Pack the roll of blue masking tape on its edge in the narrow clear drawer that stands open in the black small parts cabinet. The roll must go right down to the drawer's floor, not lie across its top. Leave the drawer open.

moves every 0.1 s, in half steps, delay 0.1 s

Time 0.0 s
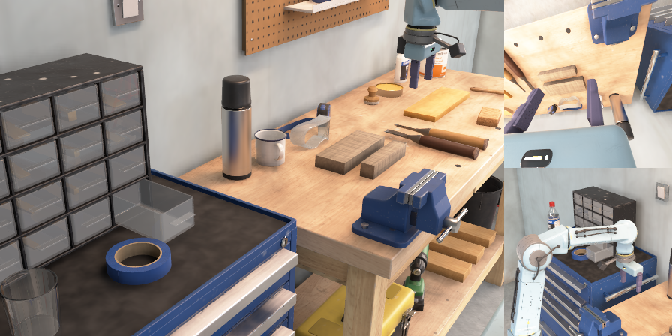C524 R590598572500600500441500419072e643547511

hold
B500503500
B500512500
B500524500
B500535500
B500545500
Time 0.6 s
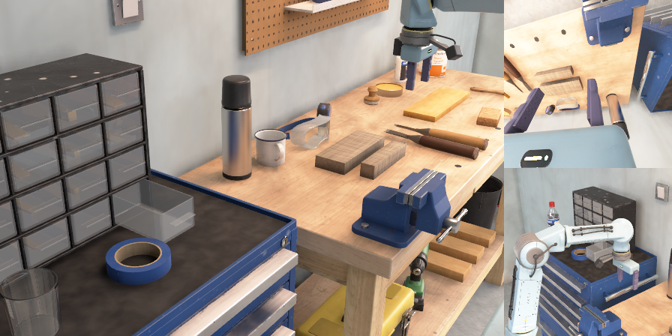C524 R586598567500600500441500419072e640547507

B500553499
B500559499
B500562500
B500563500
B500562499
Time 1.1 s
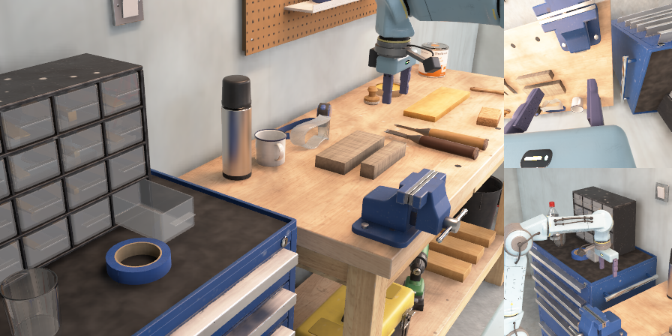C524 R568598543500600500441500419072e623547484

B500559499
B500553500
B500545500
B500535500
B500525500
